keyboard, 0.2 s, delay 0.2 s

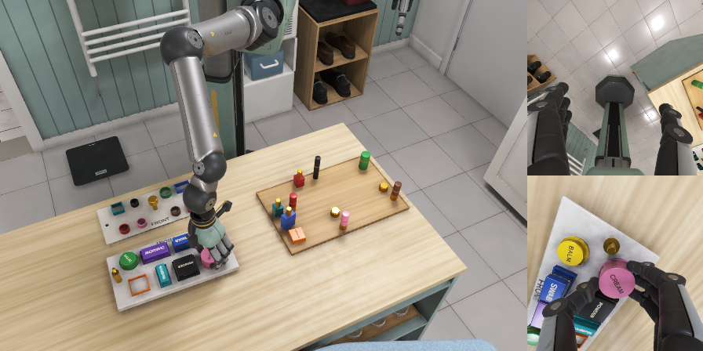R -136 1074 681, 2 100 -2, 84 -2 -54, 47, tips 0 -30 145, 23 25 146, 0 34 147, -23 25 146. L 442 807 1397, 0 100 0, -23 0 -97, 126, tips 0 76 145, 23 -74 147, 0 -74 147, -23 -74 147. Base. Camera 1122, 0 75 66, 100 0 0

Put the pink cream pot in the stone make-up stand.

R> z9 thumb 0 -4 0 index 0 4 0 middle 0 5 0 ring 0 4 0
